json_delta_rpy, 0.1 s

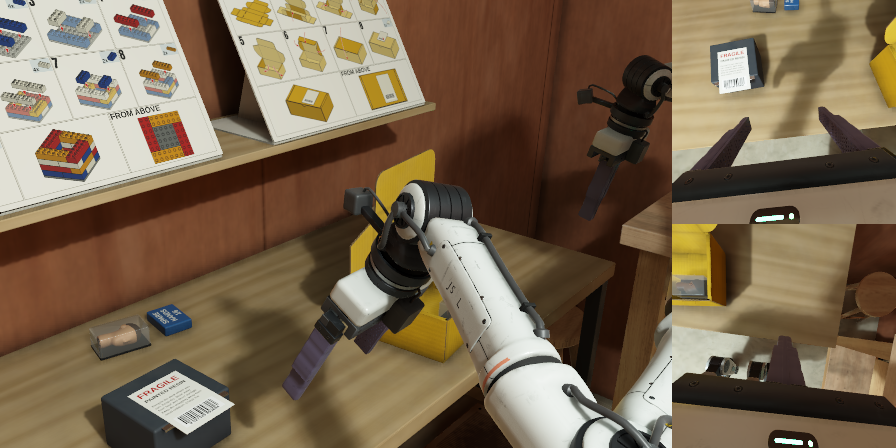R 400 -255 153, 26 0 -97, 0 -100 0, 0. L 416 419 142, 50 0 -86, 2 -100 1, 118. Base. Camera -82 975 618, 62 -69 -37, -74 -67 1

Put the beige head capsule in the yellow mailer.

{"base": {"forward": 2.8, "left": 0.1, "turn_left": -0.3}}
